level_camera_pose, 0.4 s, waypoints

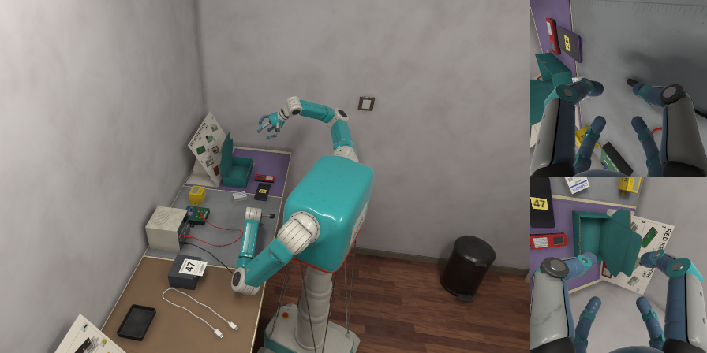R 15 929 1685, -64 74 22, -47 -60 65, 69, tips 0 -42 123, 41 0 123, 0 41 123, -41 0 123. L -33 1247 1382, -1 69 72, 72 50 -48, 49, tips 0 31 123, 32 0 123, 0 -32 123, -32 0 123. Base. Camera 1319, 1 59 81, 100 -2 0
R504732671436574522453440565069t500500500i500500500m500500500r500500500 L492812595499569572572550452049t500500500i500500500m500500500r500500500 B500500500

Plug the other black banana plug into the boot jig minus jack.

R504732671436574522453440565070t500499500i501500500m500501500 L492813597500570572572550452024t500486496i482500495m500519494r518500495
